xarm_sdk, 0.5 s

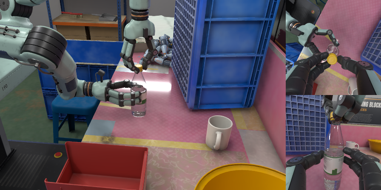R 677 -87 103, 100 0 0, 0 -100 0, 52, tips 0 -36 176, 15 38 178, -15 38 178. L 687 -89 216, 0 0 -100, 81 58 0, 19, tips 0 21 176, 15 -23 178, -15 -19 177. Camera 792 -991 613, -9 86 -50, 99 10 1
right.set_servo_cartesian([676.7, -87.5, 102.9, -40.1, -89.9, -139.9])
right.set_gripper_position(289)
right.move_thumb(0.0, -36.0, 175.6)
right.move_index(15.2, 38.2, 177.8)
right.move_middle(-15.2, 38.3, 177.8)
left.set_servo_cartesian([687.1, -88.7, 216.1, -179.9, -0.3, 125.6])
left.set_gripper_position(108)
left.move_thumb(0.0, 20.9, 175.7)
left.move_index(15.2, -22.8, 177.8)
left.move_middle(-15.2, -18.9, 177.5)

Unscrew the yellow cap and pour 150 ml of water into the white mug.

right.set_servo_cartesian([676.5, -87.4, 102.8, -50.4, -89.9, -129.7])
right.set_gripper_position(202)
right.move_thumb(0.0, -19.3, 171.3)
right.move_index(15.2, 22.5, 174.0)
right.move_middle(-15.2, 21.5, 174.0)
left.set_servo_cartesian([686.9, -86.9, 217.0, -180.3, 0.0, 161.4])
left.set_gripper_position(22)
left.move_thumb(0.0, -2.1, 165.7)
left.move_index(15.2, -2.9, 170.6)
left.move_middle(-15.2, -0.3, 170.6)
